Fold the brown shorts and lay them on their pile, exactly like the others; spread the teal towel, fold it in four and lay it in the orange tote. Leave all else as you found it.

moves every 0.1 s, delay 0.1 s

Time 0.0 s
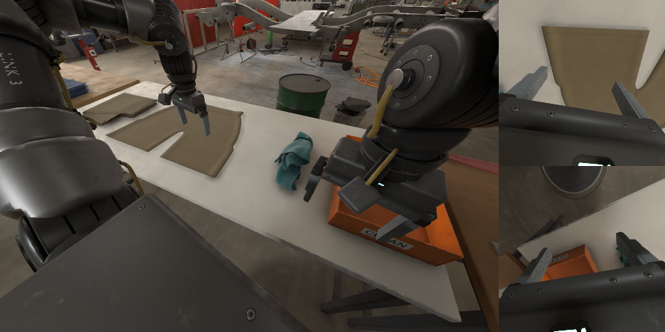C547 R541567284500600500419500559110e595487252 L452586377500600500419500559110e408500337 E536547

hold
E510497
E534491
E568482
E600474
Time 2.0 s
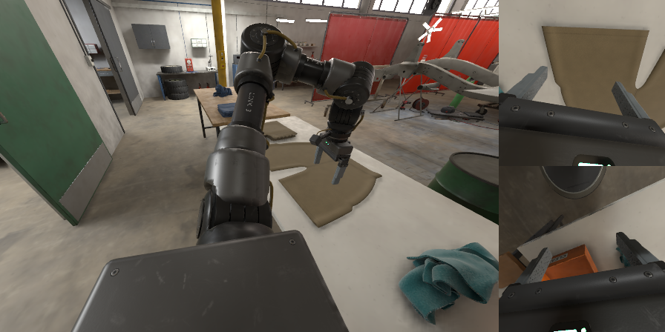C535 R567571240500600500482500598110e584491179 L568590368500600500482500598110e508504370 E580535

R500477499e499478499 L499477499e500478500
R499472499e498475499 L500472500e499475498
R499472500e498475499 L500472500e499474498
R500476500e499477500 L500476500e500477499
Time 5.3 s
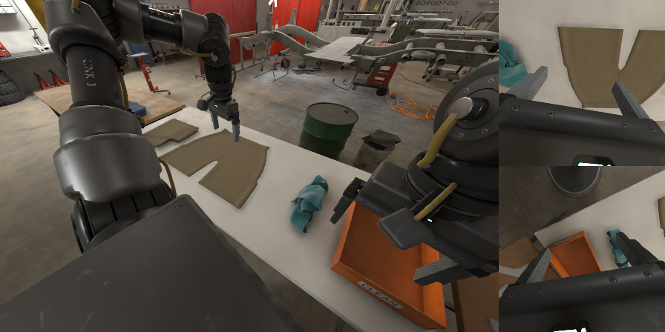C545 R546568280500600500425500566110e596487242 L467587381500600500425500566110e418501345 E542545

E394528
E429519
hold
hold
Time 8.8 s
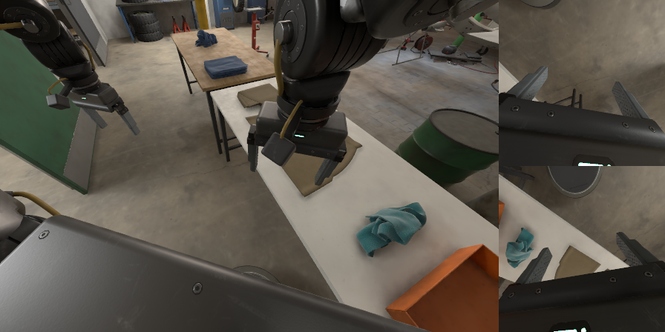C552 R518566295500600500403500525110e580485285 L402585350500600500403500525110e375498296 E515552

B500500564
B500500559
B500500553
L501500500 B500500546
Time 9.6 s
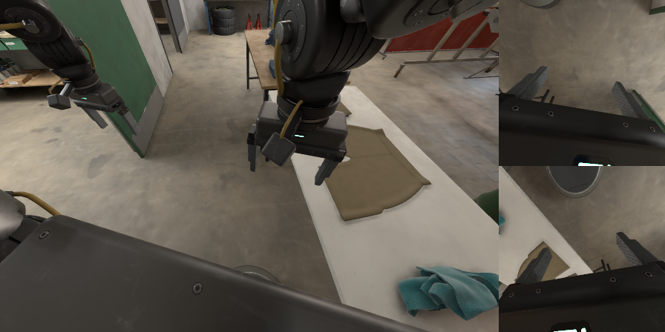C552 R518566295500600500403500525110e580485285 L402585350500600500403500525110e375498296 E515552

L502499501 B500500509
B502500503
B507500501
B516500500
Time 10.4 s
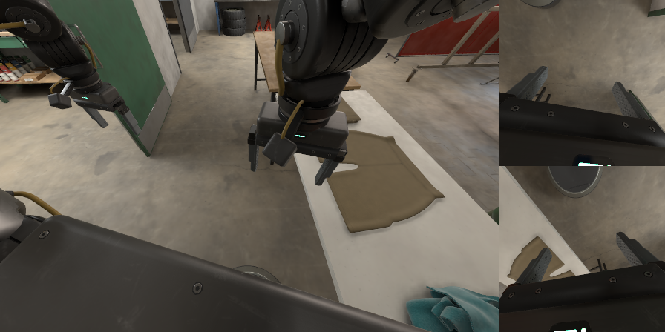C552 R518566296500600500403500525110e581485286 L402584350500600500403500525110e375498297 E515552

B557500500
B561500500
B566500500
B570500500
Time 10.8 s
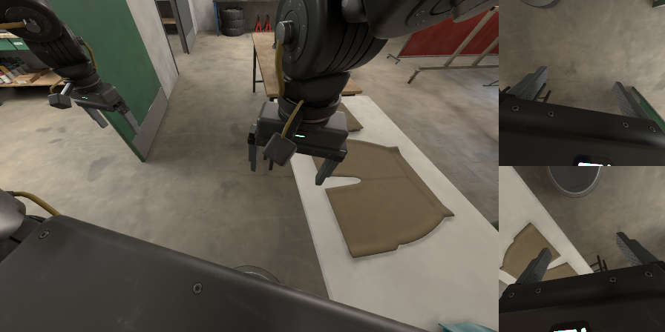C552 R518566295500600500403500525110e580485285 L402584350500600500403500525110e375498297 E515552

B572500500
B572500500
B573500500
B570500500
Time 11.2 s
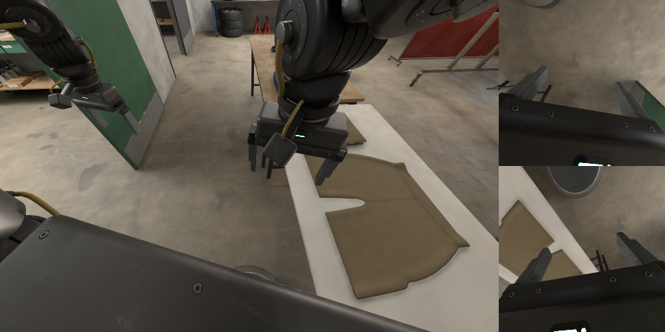C552 R518566295500600500403500525110e580485285 L402584350500600500403500525110e375498296 E515552

B568500499
B565500500
B560500500
B554500500
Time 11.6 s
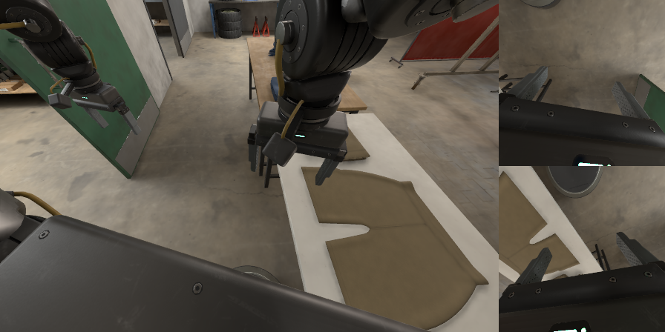C552 R518566295500600500403500525110e581485288 L402585350500600500403500525110e376498299 E515552

B546500499
B538500500
B530500500
B521500500
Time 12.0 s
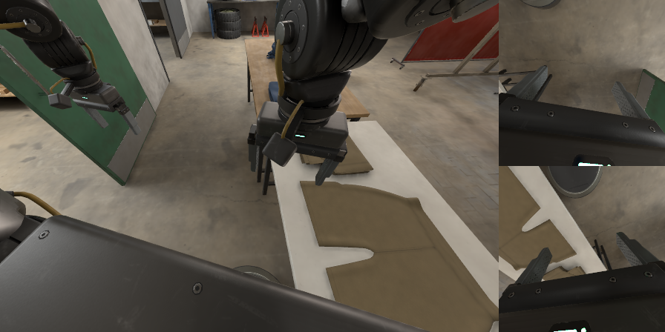C552 R518566295500600500403500525110e581485286 L402585350500600500403500525110e375498297 E515552

B512500500
B504500498
B500500491
B499500480
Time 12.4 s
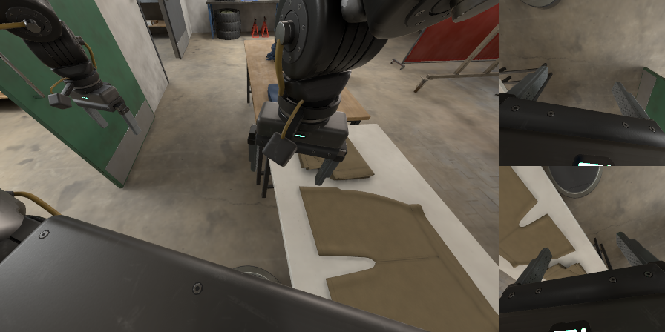C552 R518566295500600500403500525110e580485284 L402585350500600500403500525110e375498296 E515552

L501499499 B500500468
R503500501 L503500502 B500500457
B500500447
B500500438
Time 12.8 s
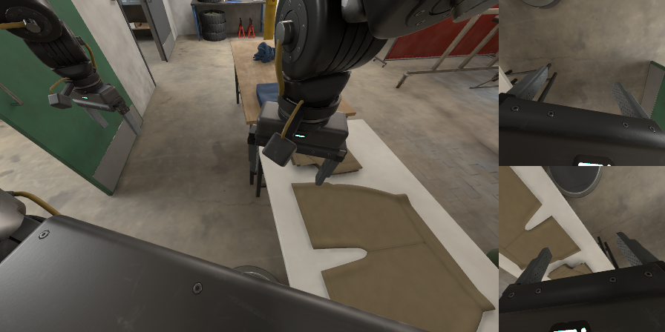C552 R518566295500600500403500525110e581485285 L403585350500600500403500525110e376498297 E515552

L501499499 B500500432
L501499499 B500500426
R501500499 B500500422
B500500418
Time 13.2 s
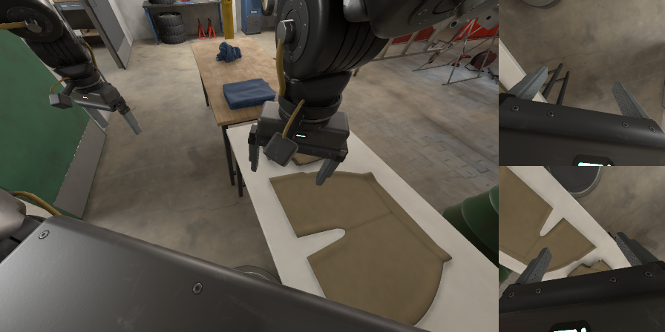C552 R519566295500600500403500525110e581485285 L403585350500600500403500525110e376498297 E515552

B500500418
B500500418
B500500421
B500500425
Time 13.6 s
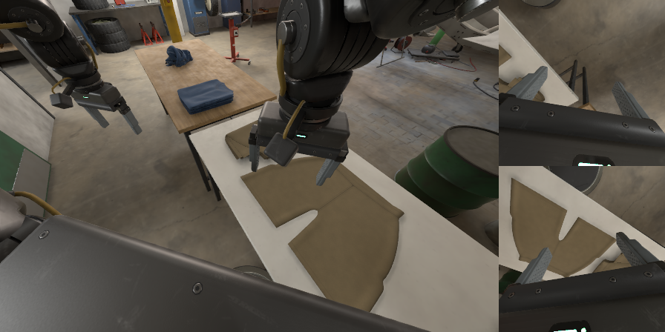C552 R519566295500600500403500525110e581485285 L403585350500600500403500525110e375498296 E515552

B500500429
B500500436
B500500446
L499500499 B500500455
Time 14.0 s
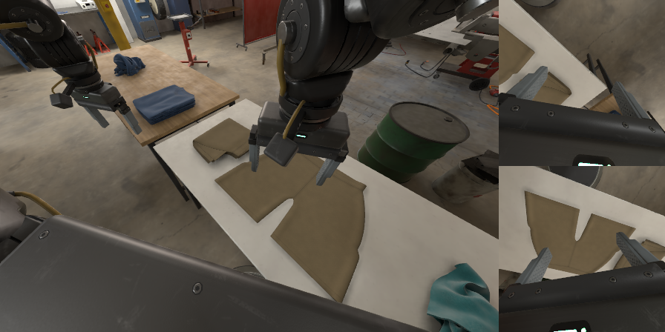C552 R519566295500600500403500525110e581485285 L403585351500600500403500525110e375498297 E515552

B500500466
B500500476
L498500499 B500500487
R498500500 L498500499
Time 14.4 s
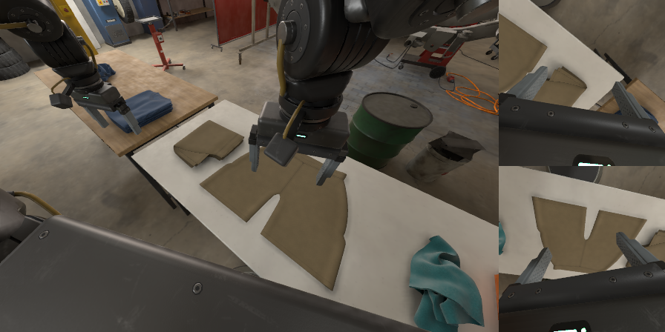C552 R519566295500600500403500525110e581485285 L403584350500600500403500525110e375498297 E515552

hold
hold
hold
hold
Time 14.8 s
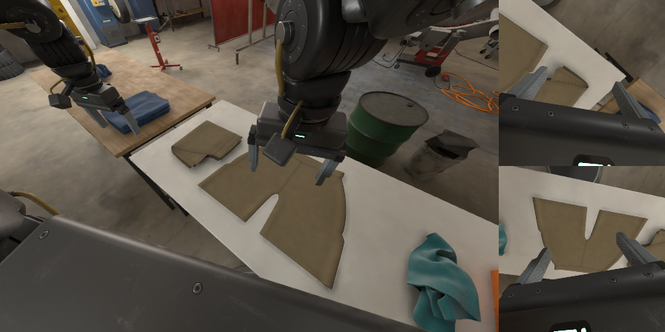C552 R518566295500600500403500525110e581485285 L402585350500600500403500525110e375498296 E515552

R502501501
R509504505501503500500
R518508510501508500495
R530514517502513500500
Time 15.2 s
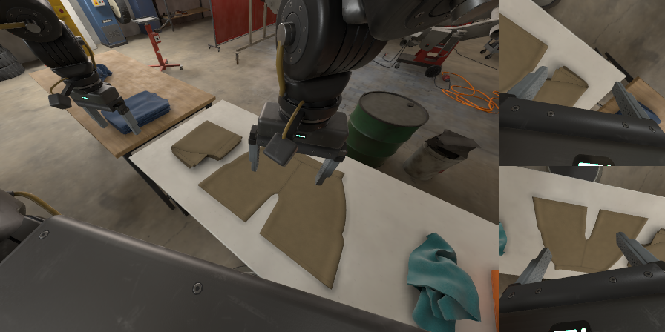C552 R519566296500600501404500527110e581485285 L402585350500600500403500525110e375498296 E515552

R538519522503516499492e527509500
R543521525503517499500e528509499
R542521525504517499496
R540521524504518499500e525510498
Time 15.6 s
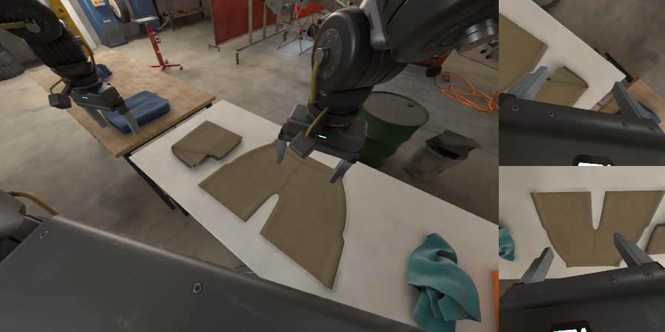C552 R531572303501600503410500543102e591489286 L402585350500600500403500525110e375498296 E515552

R539522524504518499497e520507496
R538521524504518499500e519509497
R536521523504517499497e519514502
R535522522503518499500e518517504
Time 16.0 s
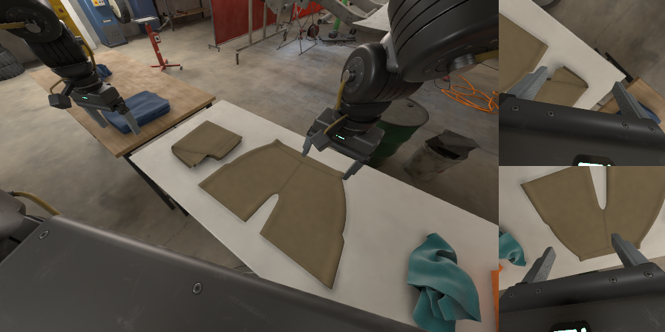C552 R549582314504600508425497566095e601493285 L402585350500600500403500525110e375498296 E515552

R534522523503518499496
R532523523504518499500
R531523522504518499497
R529523521504517499500
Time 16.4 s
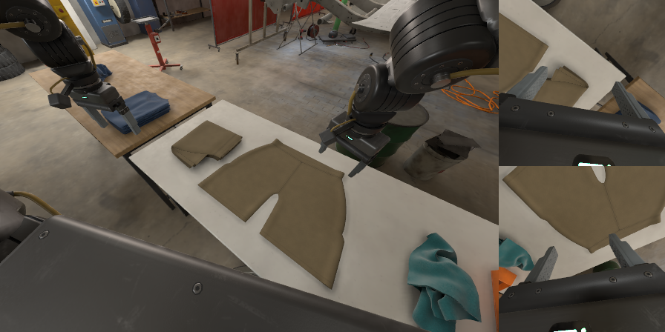C552 R562591324507599511444495582088e608500287 L402584350500600500403500525110e375498296 E515552

R527523521504517500497
R525523521503517502500
R523523521502517504496
R522523520501517505500
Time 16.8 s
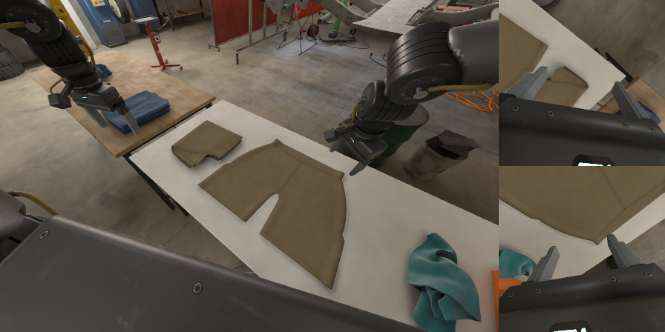C552 R573600332509599513465491593082e613509290 L402584350500600500403500525110e375498296 E515552

R521523519501517506497
R520522518502517506500
R520523518502517506496
R520524518502517506500
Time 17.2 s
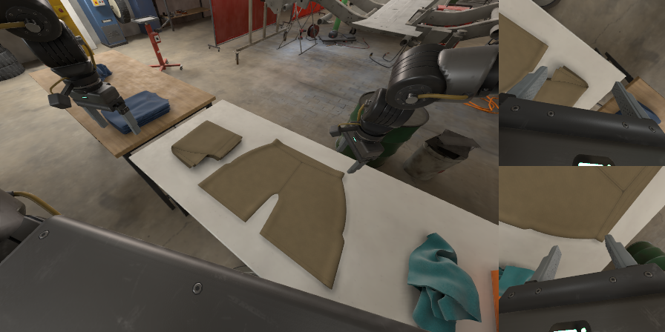C552 R581608339505599512486488598075e619518291 L402584350500600500403500525110e375498296 E515552

R518524518501517506497
R518524518501517506500
R517525518501517506496
R516526517502517506500
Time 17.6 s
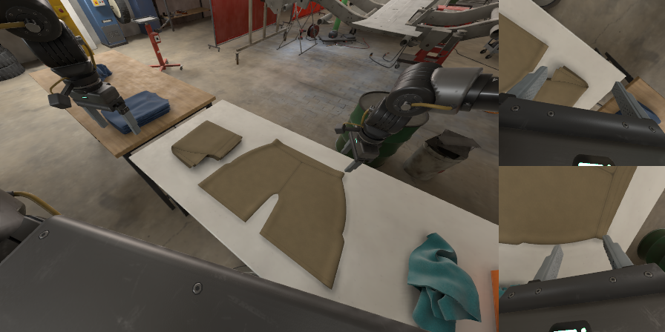C552 R589619347500599513514487598068e623528291 L402584350500600500403500525110e375498296 E515552

R515527517502517506497
R515528517502517506500
R514530517501516506500e502525503
R513533516500515506500e497525506
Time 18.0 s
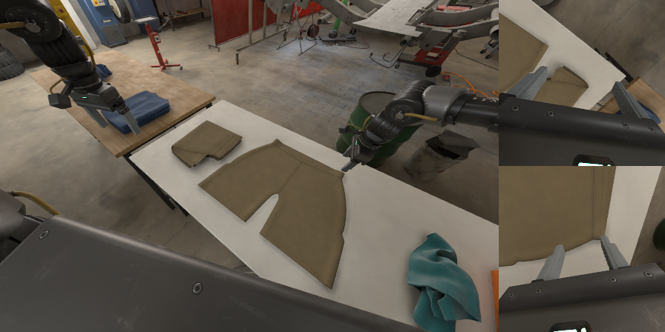C552 R596630354495599516538487592061e625538293 L402584350500600500403500525110e375498296 E515552

R512536516498513506500
R511541516496511505500
R509542515495509504500
R506537512496508503500
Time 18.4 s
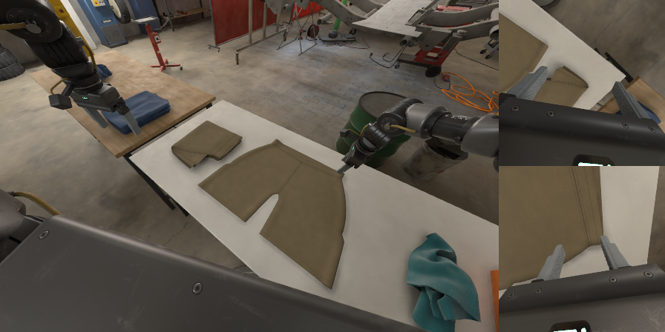C552 R600643360490598515554493584061e621550296 L402585350500600500403500525110e375498297 E515552

R504528509498506503500
R502515505499503502500
hold
hold
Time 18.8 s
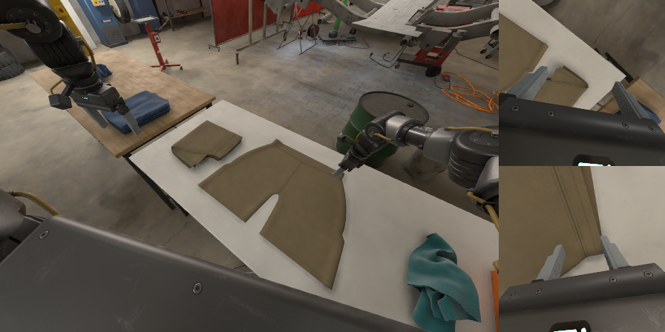C552 R603657365486598511562500578061e614560301 L402585350500600500403500525110e375498296 E515552

hold
hold
hold
L499501499500501499500
L497503499500502499500
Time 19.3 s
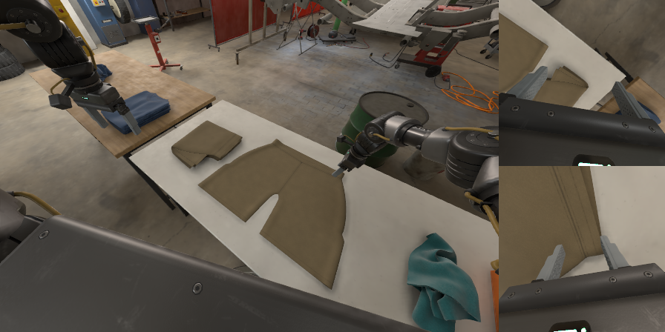C552 R602657365486598511562500578061e613560301 L402585350500600500403500525110e375498296 E515552

L495506498500503498500
L493508497501505496500
L491512496501507495500
L490515495501508494500
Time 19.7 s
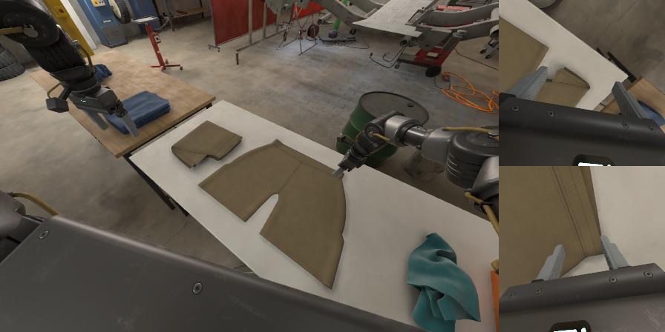C552 R602657365486598511562500578061e613560301 L400587350503600500404503530110e372501295 E515552

L490518494501509493500
L491521494502511492500
L492526493503513491500
L495531492503516490500
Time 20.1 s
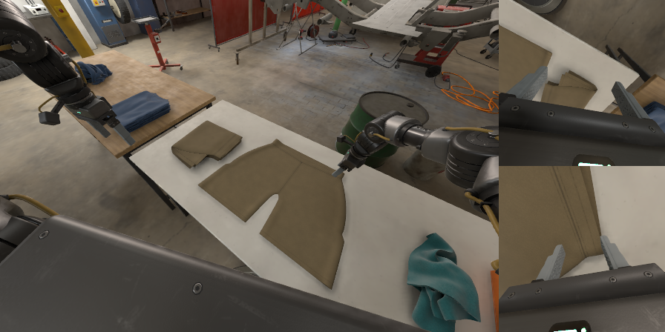C552 R602657365486598511562500578061e613560301 L397594347513599501410511542110e364509291 E515552

L499535491504517489500
L504538491506519488500
L510541491507521487500
L518544491508523486500e485558493
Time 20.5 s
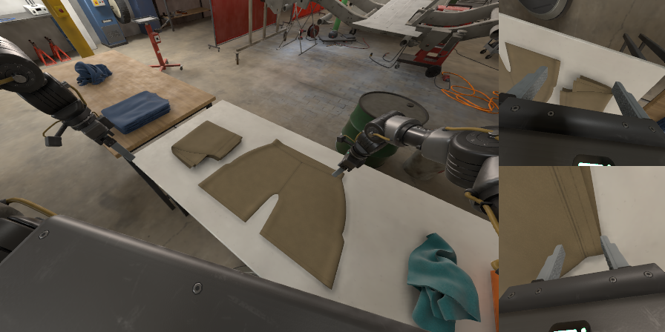C552 R602657365486598511562500578061e613560301 L396608344528596502425521562110e355526286 E515552

L526546492510524486500e488563494
L536548492512526485500
L545546493514527484500e500566502
L555545492515529483500e507568504
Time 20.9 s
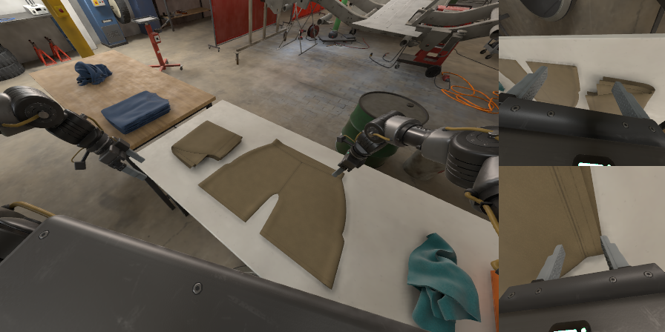C552 R602657365486598511562500578061e614560301 L404623341545589502450524583110e350550284 E515552

L565541493518530483500e514567509
L575538492520531483500e522567514
L584533490522532483500e530567518
L590527488523533484500e538563523
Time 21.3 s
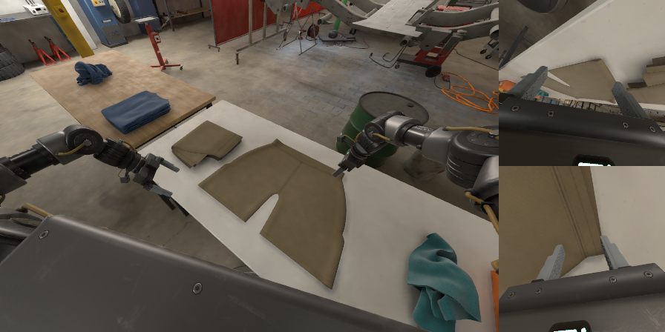C552 R603657365486598511562500578061e614560301 L431643338567574497498506600110e356578287 E515552

L595520485525534484500e545557527
L599514481526535484500e552551531
L601507476528535484500e559545533
L600501472529536485500e564537535
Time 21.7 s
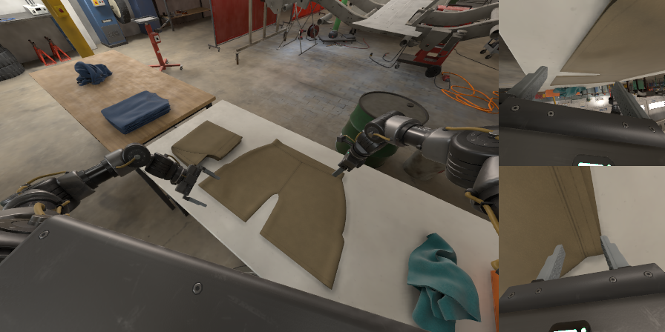C552 R602657365486598511562500578061e614560301 L469652332578561485541469586110e373601298 E515552

L597495467531537485500e569528536
L592491464532537486500e571518536
L587487459533538486500e575510535
L579485456533538486500e575502533
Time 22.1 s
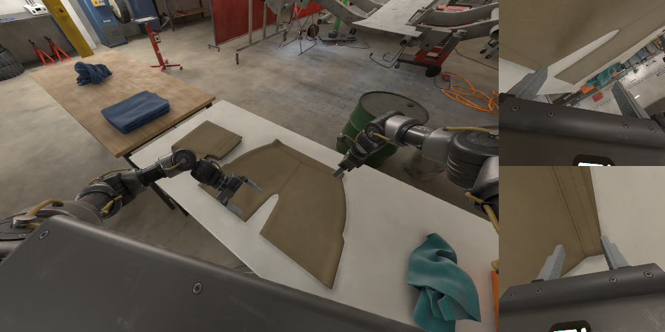C552 R602657365486598511562500578061e613560301 L508651320578554468563431536110e401613312 E515552

L570485454533537486500e574495529
L561486453533537486500e572489525
L552487454533536487500e570483521
L544489455532536488500e568479517
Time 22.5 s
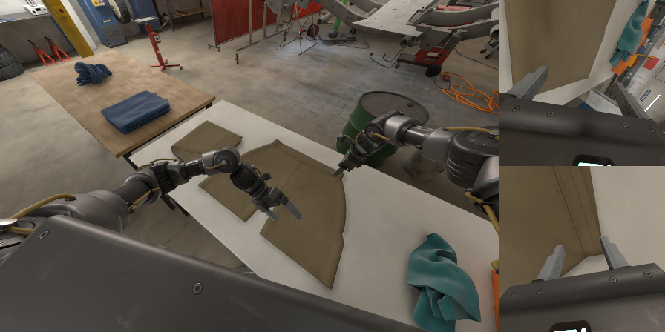C552 R602657365486598511562500578061e613560301 L535646304569557456553418477110e431612325 E515552

L538491456532535488500e565476512
L531494460530534489500e560474508
L524496464528532490500e555473504
L519498468527531491500e550473502
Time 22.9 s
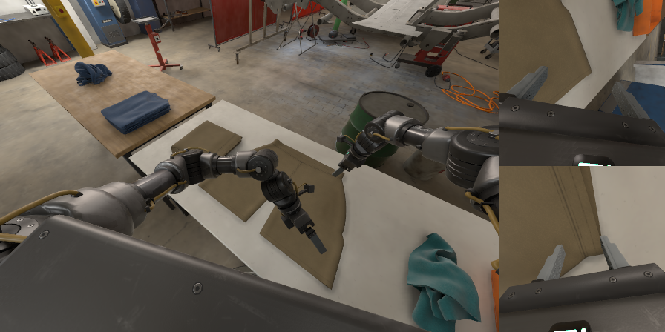C552 R602657365486598511562500578061e613560301 L554642284555569453509439421110e457603330 E515552

L515500472525529492500e545474499
L512501477522526493500e540476497
L509502481520523494500e534478495
L506503484518520495500e530480494
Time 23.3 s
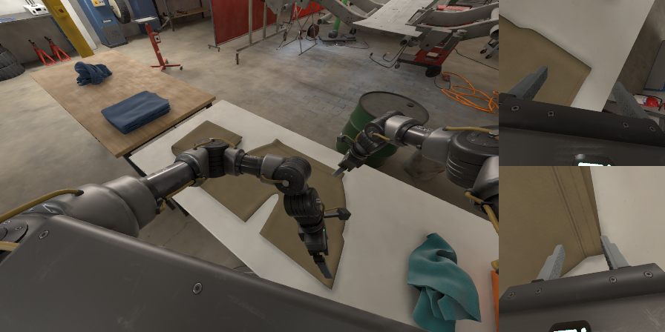C552 R602657365486598511562500578061e613560301 L560642274546578458472468410110e476592330 E515552

L504503487515517496500e525483494
L503502491512515497500
L502502493510512498500
L502501495507508498500
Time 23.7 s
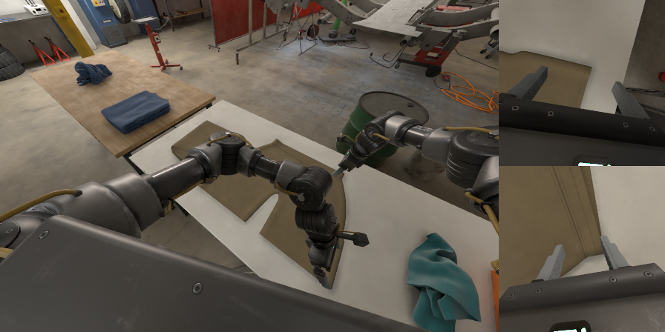C552 R602657365486598511562500578061e613560301 L563643267540585466444493417110e486585328 E515552

L501501497504504499500
hold
hold
R501500499 L502504499500500500494
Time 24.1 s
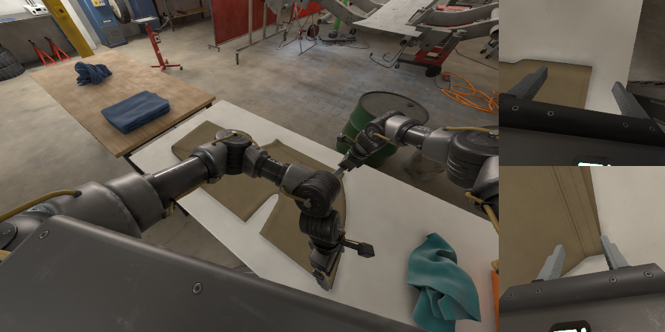C552 R602657365486598511562500578061e613560301 L563643266539587469438500422110e490583327 E515552

R503500498 L505508497500500500482
R505501497 L507514495
R506502496 L509517495500500500480
R506504495 L509520495
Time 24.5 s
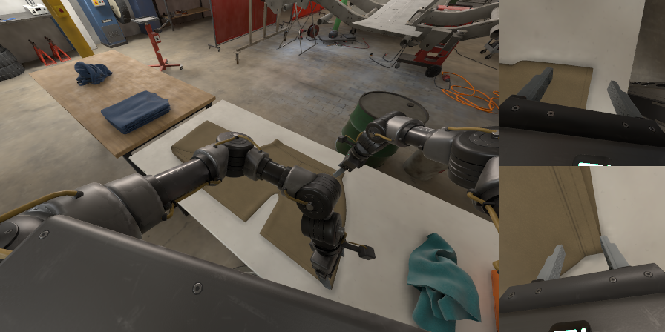C552 R603657364486598511562500578061e614560300 L565646265539587469438500422092e491585325 E515552

R506506496 L508520496500500500488
R504507497500501500500 L505521497
R503508498 L504520498500500500492
R501509499 L502521498
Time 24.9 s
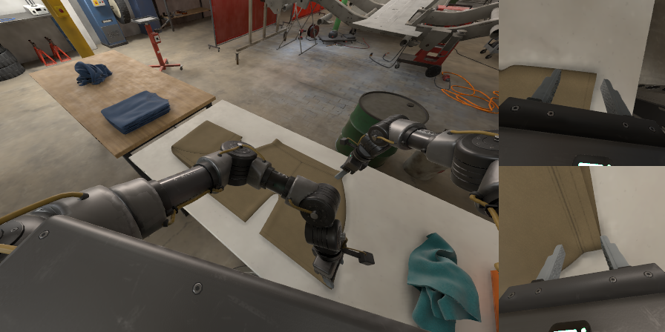C552 R606659363486598511562500578061e616561299 L568653264539587469438500422068e492590321 E515552

R501511499500500499500 L502520499
R500512500 L500517499
R500512500 L500512500500500499500
L500507500
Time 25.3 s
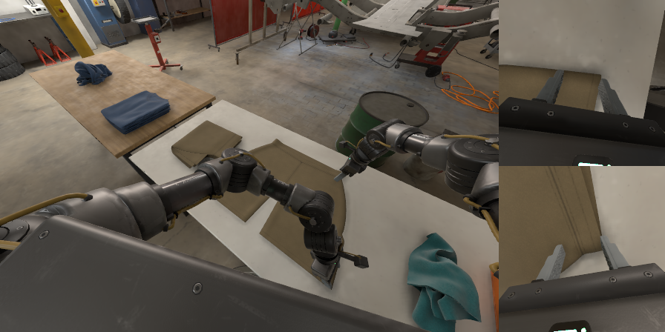C552 R606663363487599511563500578061e615564300 L569662263539587469438500422060e492595319 E515552

R500502500
R500500499500500500497
R500500499500500500496
R500500500500500500509
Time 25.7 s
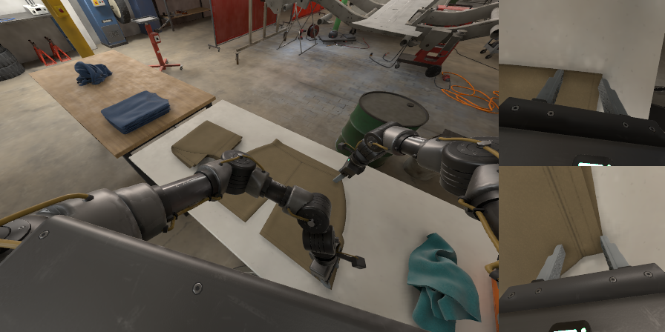C552 R606665362487599511563500578061e614566300 L569664263539587469438500422060e491596319 E515552

hold
hold
hold
R499502500 L499502500
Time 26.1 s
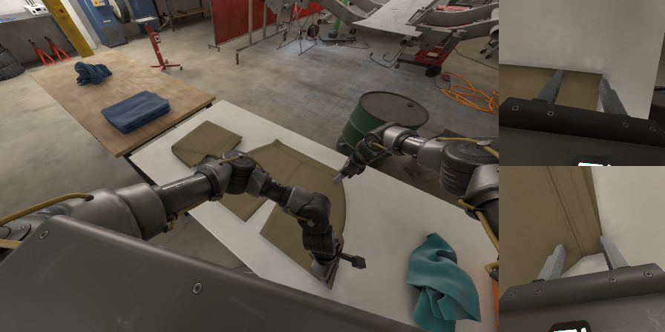C552 R606665363487599511563500578060e614566300 L569664263539587469438500422060e491596319 E515552

R499503500 L499504500
R500503500
L500502500
hold
